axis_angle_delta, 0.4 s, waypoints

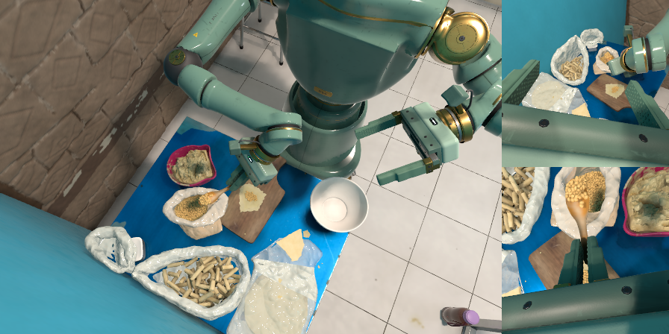R 578 -79 115, 56 -35 -75, -52 -85 1, 8. L 477 173 357, 64 -69 -33, -76 -52 -39, 110. Camera 789 111 902, -32 -20 -93, -47 88 -3

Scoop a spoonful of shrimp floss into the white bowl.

right position: -5.4 6.0 0.5; rotation: 0.00 0.01 1.00 13.6; gripper: 0.0
left position: 0.0 0.0 0.0
